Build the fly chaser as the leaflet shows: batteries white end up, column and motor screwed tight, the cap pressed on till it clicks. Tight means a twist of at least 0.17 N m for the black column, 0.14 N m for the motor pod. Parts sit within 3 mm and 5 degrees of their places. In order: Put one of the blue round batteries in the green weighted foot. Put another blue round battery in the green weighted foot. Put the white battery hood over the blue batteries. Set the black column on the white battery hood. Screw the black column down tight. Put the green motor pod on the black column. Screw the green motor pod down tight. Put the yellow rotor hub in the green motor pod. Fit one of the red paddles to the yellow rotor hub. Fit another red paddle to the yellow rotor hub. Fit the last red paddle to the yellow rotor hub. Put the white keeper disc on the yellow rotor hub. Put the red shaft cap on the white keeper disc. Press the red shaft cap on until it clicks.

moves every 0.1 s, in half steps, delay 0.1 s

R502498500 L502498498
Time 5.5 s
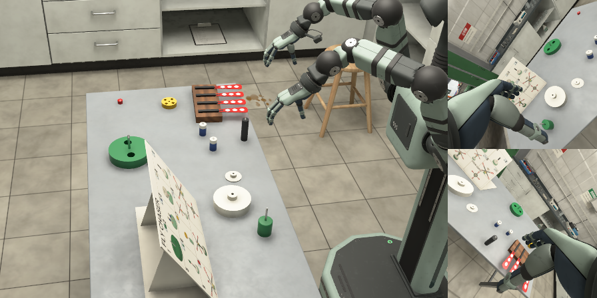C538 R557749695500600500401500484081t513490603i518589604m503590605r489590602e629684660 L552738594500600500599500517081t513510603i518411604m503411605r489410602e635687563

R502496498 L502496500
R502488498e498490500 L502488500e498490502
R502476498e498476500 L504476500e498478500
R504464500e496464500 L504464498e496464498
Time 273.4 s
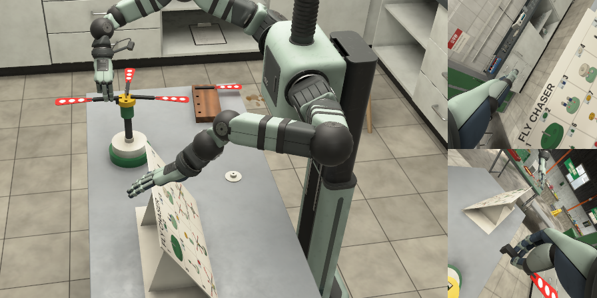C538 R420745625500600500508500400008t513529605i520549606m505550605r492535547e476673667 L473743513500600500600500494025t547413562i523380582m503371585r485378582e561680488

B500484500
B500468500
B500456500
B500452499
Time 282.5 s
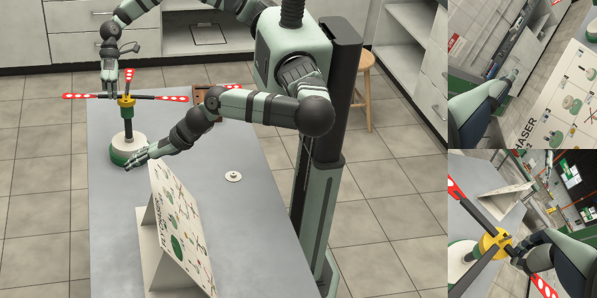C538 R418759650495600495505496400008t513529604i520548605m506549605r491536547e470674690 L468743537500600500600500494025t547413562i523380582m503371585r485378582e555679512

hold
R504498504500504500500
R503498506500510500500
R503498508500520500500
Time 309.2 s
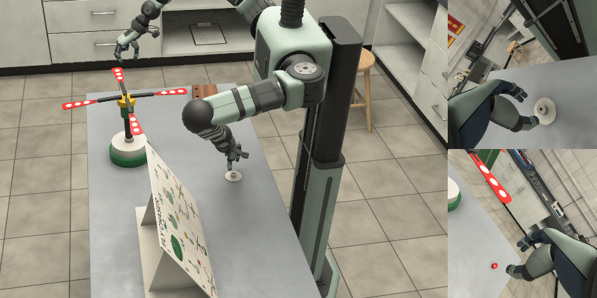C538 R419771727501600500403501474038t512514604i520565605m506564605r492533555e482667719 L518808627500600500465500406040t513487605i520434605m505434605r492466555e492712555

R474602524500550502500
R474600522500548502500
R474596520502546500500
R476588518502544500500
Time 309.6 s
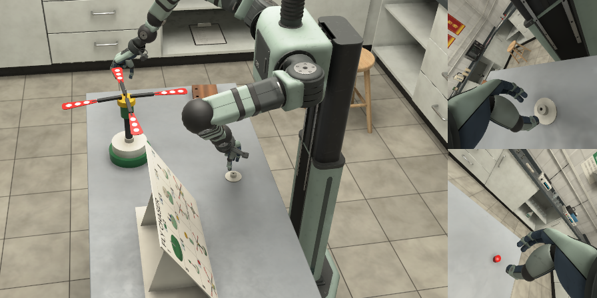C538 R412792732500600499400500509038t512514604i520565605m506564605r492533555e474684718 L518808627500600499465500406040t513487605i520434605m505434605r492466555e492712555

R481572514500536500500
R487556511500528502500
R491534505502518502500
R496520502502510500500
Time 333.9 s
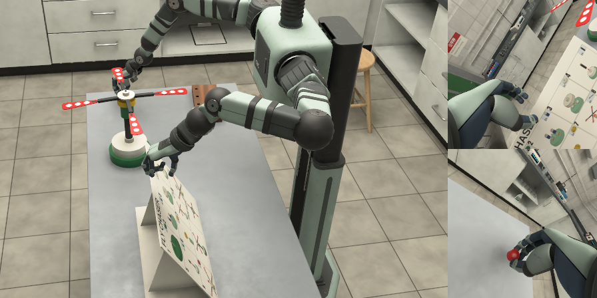C538 R411809732500600500405500532010t512525604i520551606m505543604r492535550e469701714 L468744536500600499600500495034t512484605i520438606m505437605r492467556e556687510

R571442450500484500500t502508498i499494498m500499500
R573442446500482500500t502509498i498493498r500501498
R575442447500480498500t502510497i498492497m500498499
R577440445498480498500i498491497
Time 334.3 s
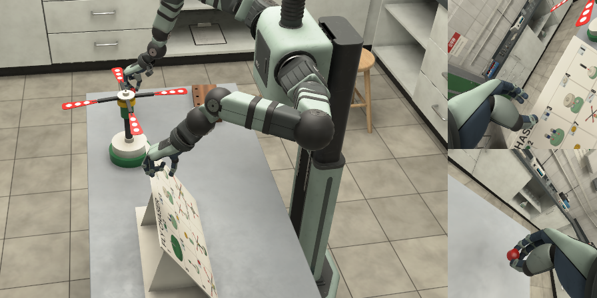C538 R424797722499600500402499521009t512526604i520552606m505543604r491536548e472684714 L468744536500600499600500495034t512484605i520438606m505437605r492467556e556687510

R575440445498480500500t503511497i499490497m500497499e530432501
R567442444500482500500e530438497
R558442441500482500500e527440486
R544442436498480498500
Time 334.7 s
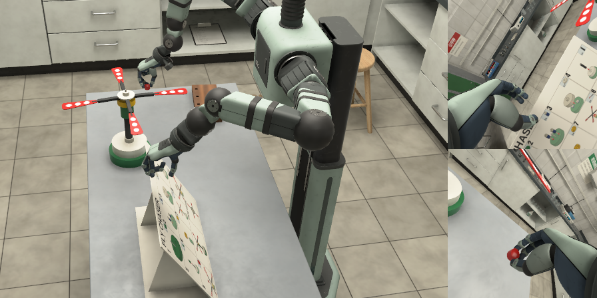C538 R439785711499600500400499507007t512527604i521552606m505541603r492536547e478669714 L468744536500600500600500495034t512484605i520438606m505437605r492467556e556687510

R528442432498480498500
R516442431500480500500
R503442428500480500500
R489442423500482500500
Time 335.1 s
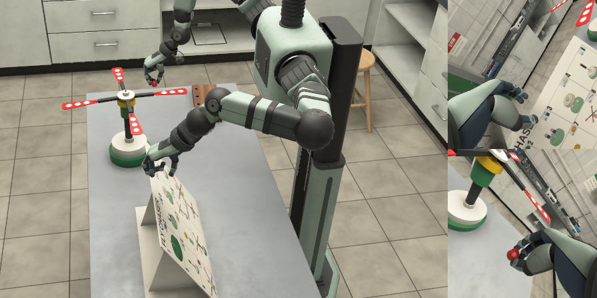C538 R446773697500600500400500493007t512527604i521552606m505540603r492536547e484657707 L468744536500600499600500495034t512484605i520438606m505437605r492467556e556687510

R477440420500482500500 L502498502
R469440419500480500500
R463440418498480500500
R463442418498482500500t504510497i497489496
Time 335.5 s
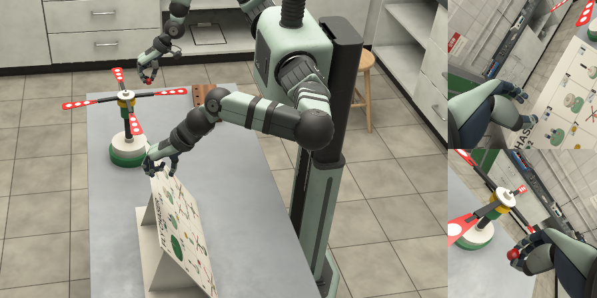C538 R442761680500600501402500479007t512527604i521552606m505540603r492536547e489647694 L468744535500600500600500495034t512484605i520438606m505437605r492467556e555687510

R463442418498482500500
R465446422500482500500
R468454431500482500500
R473466443500486500500
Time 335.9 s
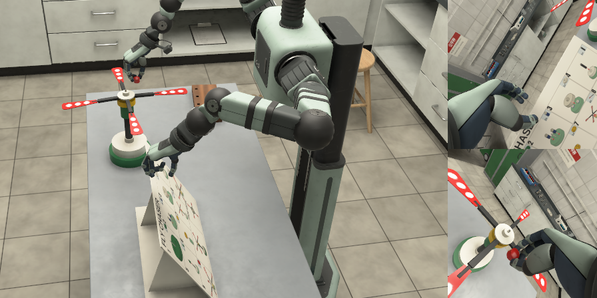C538 R434749663500600500406500467007t512527604i520552606m505540603r492536547e495643685 L468744535500600500600500495034t512484605i520438606m505437605r492467556e555687510

R482484460498490500500t503507498i498491497m500502501
R490500477498494500500t502504499i499493498m500503501
R495510491r500500501
R498514500r500499502
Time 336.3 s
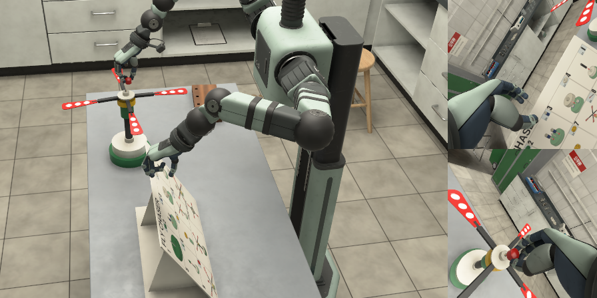C538 R429745653501600500409500459008t513526604i520552606m505541603r492536547e494643681 L468744535500600500600500495034t512484605i520438606m505437605r492467556e555687510

R502512502500500502500
R504510502
Rt502506499
Rt502507499
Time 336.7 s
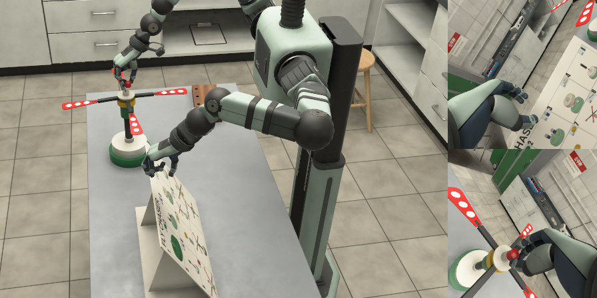C538 R429748652500600500409500459009t513525605i520551606m505543604r492535549e493645680 L468744536500600500600500495034t512484605i520438606m505437605r492467556e556687510

hold
Ri498493498m500499500
hold
Rt502508498
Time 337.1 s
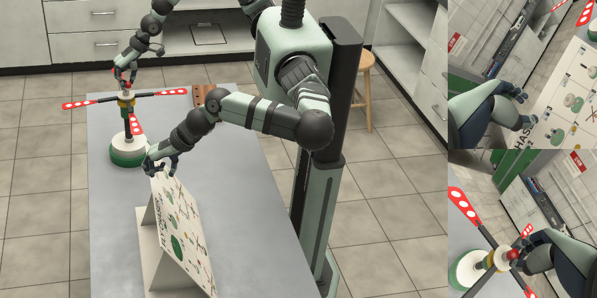C538 R429748652500600500409500459009t513525605i520551606m505543604r492535549e492645680 L468744535500600500600500495034t512484605i520438606m505437605r492467556e556687510

Rr500501499
R502500504
Ri499492498
Ri499492497
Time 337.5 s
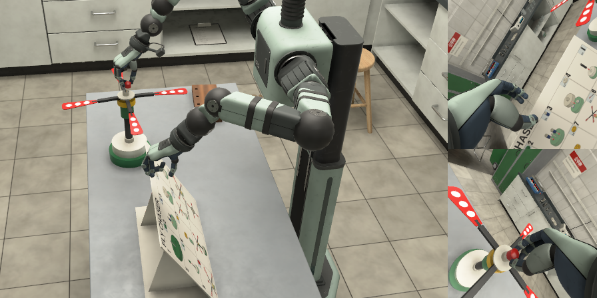C538 R429748652500600500409500459009t513525605i520552606m505542604r492535549e492645680 L468744535500600500600500495034t512484605i520438606m505437605r492467556e556687510

Rt502508498i499491497
Rr500500499
Rt502509498m500499500
hold
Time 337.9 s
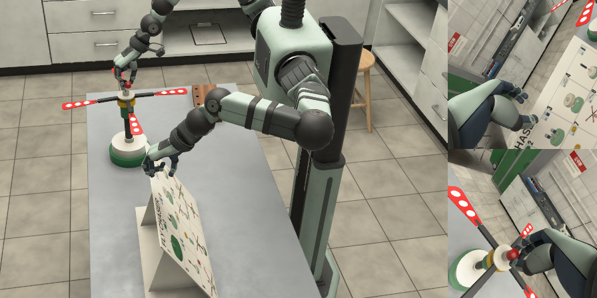C538 R429748653500600500409500459009t513525605i520551606m505542604r492536548e492645680 L468744535500600500600500495034t512484605i520438606m505437605r492467556e556687510

Rt502509497
hold
Rt502510497
hold
